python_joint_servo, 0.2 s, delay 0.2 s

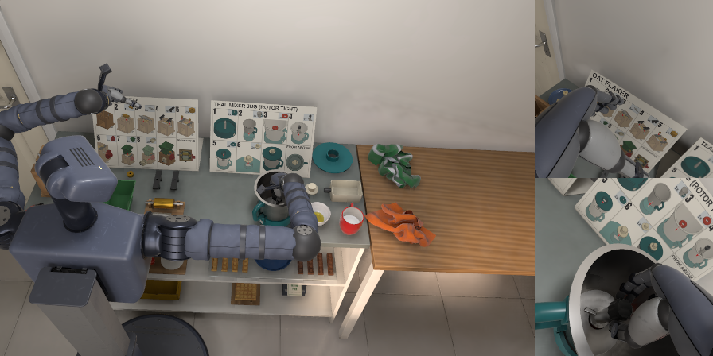R joints 52 93 -73 100 97 -32 -15, 460 -491 125, 0 -1 -100, 96 29 0, 31, tips 15 24 124, 24 69 126, 7 70 125, -10 40 66, -21 39 60. L joints 98 27 -70 111 -126 98 -37, 569 26 450, 47 -59 -66, -67 -72 17, 96, tips 15 12 123, 21 -106 124, 4 -106 125, -13 -107 122, -28 -104 102. Torso joints 792. Base. Camera -536 -444 1460, 63 0 -78, 5 -100 5
right.servo_j([0.899, 1.616, -1.276, 1.747, 1.695, -0.564, -0.265])
right.gripper.move(0.031)
right.move_thumb(0.015, 0.024, 0.124)
right.move_index(0.024, 0.069, 0.126)
right.move_middle(0.007, 0.070, 0.125)
right.move_ring(-0.010, 0.040, 0.066)
right.move_little(-0.021, 0.039, 0.060)
left.servo_j([1.703, 0.478, -1.222, 1.941, -2.199, 1.716, -0.654])
left.gripper.move(0.096)
left.move_thumb(0.015, 0.012, 0.123)
left.move_index(0.021, -0.106, 0.124)
left.move_middle(0.004, -0.106, 0.125)
left.move_ring(-0.013, -0.107, 0.122)
left.move_little(-0.028, -0.104, 0.102)
torso.move(0.792)
base.move(0.000, 0.000, 0.000)

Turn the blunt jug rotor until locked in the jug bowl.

right.gripper.move(0.024)
right.move_thumb(0.015, 0.028, 0.123)
right.move_index(0.024, 0.064, 0.125)
right.move_middle(0.006, 0.067, 0.124)
right.move_ring(-0.010, 0.040, 0.065)
